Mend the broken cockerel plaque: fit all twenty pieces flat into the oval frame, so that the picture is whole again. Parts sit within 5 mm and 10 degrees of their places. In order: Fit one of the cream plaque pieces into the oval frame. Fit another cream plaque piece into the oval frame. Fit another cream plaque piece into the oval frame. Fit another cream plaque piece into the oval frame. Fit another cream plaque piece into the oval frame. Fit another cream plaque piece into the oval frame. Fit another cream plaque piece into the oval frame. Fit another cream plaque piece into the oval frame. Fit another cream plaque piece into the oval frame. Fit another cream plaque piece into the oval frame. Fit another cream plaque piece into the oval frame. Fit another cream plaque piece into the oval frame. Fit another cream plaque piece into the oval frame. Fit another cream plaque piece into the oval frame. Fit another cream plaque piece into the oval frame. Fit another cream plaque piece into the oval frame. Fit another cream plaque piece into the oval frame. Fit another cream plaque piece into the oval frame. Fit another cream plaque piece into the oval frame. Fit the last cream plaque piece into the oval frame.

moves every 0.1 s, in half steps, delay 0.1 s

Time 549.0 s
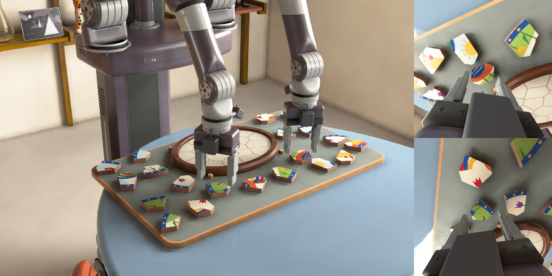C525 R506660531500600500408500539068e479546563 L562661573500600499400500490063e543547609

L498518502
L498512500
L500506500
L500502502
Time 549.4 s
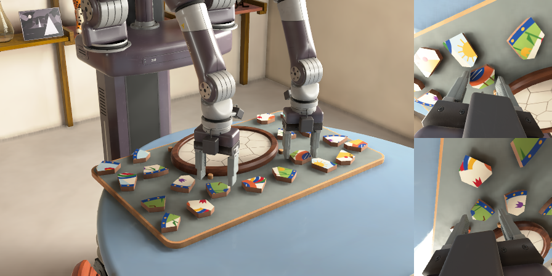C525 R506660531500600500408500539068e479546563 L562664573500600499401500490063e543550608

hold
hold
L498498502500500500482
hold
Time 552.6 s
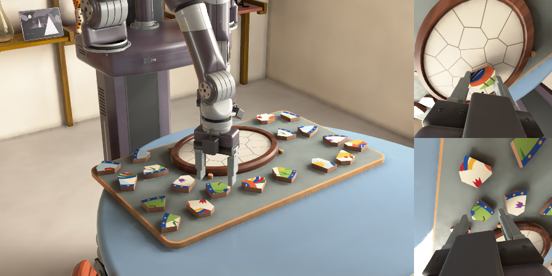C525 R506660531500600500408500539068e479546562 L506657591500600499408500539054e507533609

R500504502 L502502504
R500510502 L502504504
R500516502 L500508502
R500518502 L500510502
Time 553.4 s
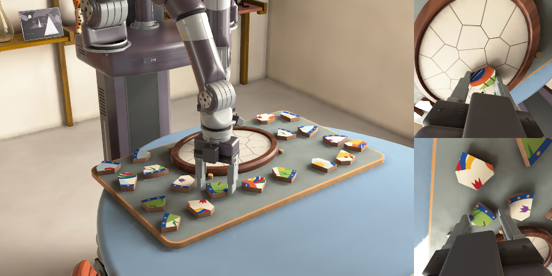C525 R506666531500600500408500539068e480551561 L506661591500600499408500539054e507536608

R500500502
hold
hold
R500498502500500500482 L500500502500500500510
L500500502500500500505
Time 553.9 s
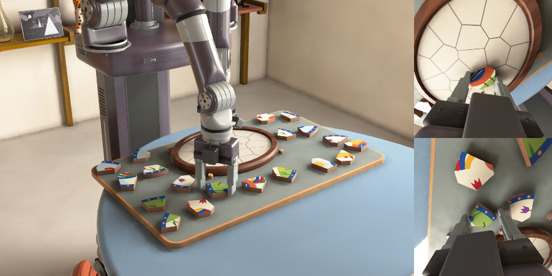C525 R506666531500600500408500539068e480551561 L506662591500600499408500539054e507537607

hold
hold
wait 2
R500488502 L500492500
R500476502500502500500 L500484502
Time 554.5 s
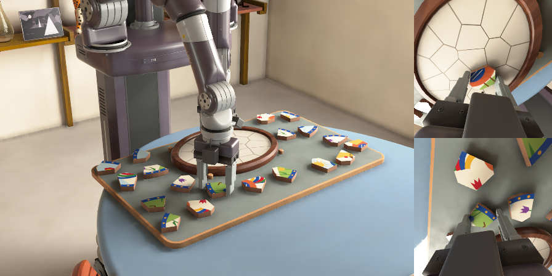C525 R506666531500600500408500539059e480551561 L506662591500600499408500539059e507537607

R499462508500504500500 L500474504
R496456518500506500500 L503470508500502500500
R492458543500518500500 L518472522500510500500
R487468571500532500500 L536478544500520500500
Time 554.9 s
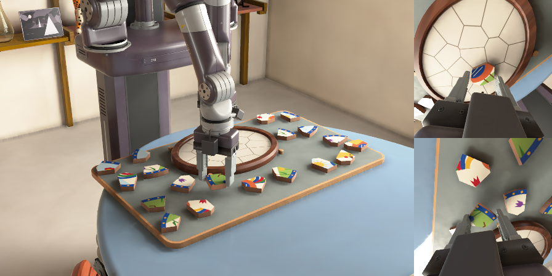C525 R506660532500600500409500542059e479545563 L507657591500600499408500540059e507533609

R482482599500544500500 L555486570500532500500
R478492616502552500500 L572494589500542500500
R476496624502554500500 L578500600500546500500
R476498624502556500500 L580500602502548500500
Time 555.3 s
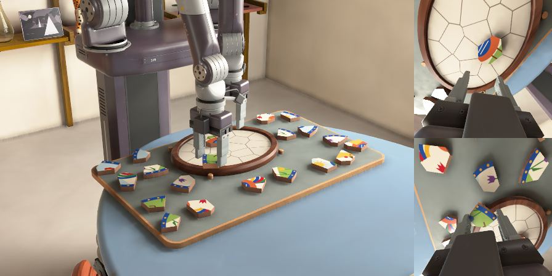C525 R502656551500600499426501567059e479535573 L518654604500600499419501559059e516528614

R475500626502556500500 L583502599502548498500
R476500624502554500500 L579508596500546498500
R477500610502550500500 L566514585500540498500
R481502595500544500500e512494561 L555518572502532498500
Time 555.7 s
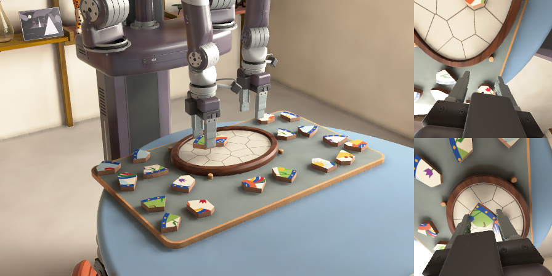C525 R497656577501600500457501590059e482530586 L535655625499600499443501582059e535529627

R485506573500534502500 L539516550502522496500
R489506549502522502500 L523512528500514496500
R493506527500512500500 L511506513500508498500
R497506512e486510515 L502504504e539508468
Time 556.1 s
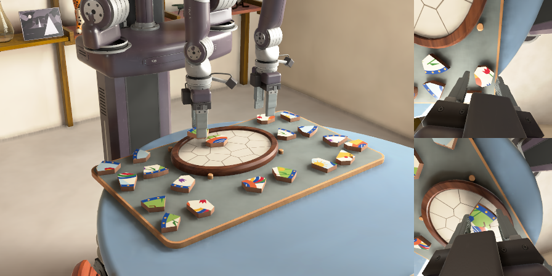C525 R494657592500600500481500598059e485530596 L544659636500600499459501591059e545532636

R498504504e479510512 Le536508461
R500502500500500500500
hold
hold
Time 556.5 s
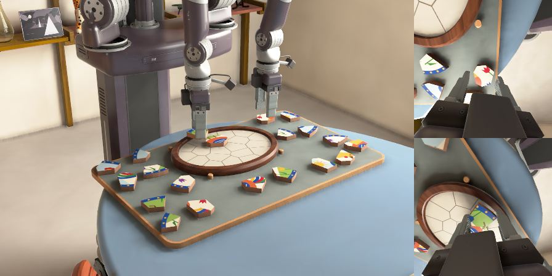C525 R494658594500600500483500599059e483532598 L544660637500600499460501592059e551534631

hold
R498498500
hold
hold
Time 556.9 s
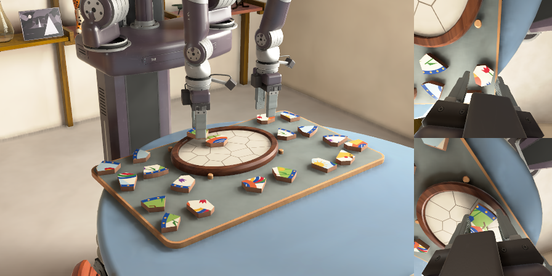C525 R494658594500600500483500599059e483531598 L544660637500600499460501592059e551534631

hold
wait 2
R496500500 L500502502
R494502499e494504499 L498506502
R494504501 L498510502500498500500
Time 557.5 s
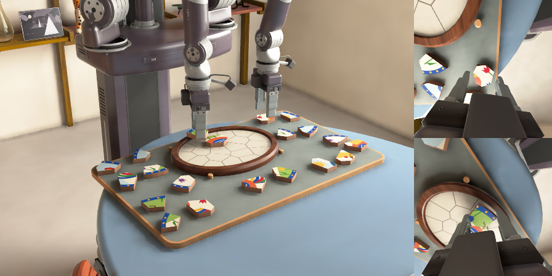C525 R494658593500600500483500599059e483532598 L544660637500600499460501592059e551534631

R496506502 L498514502
R498508500 L498516500
R500512500 L498518500
R500512500 L498512502
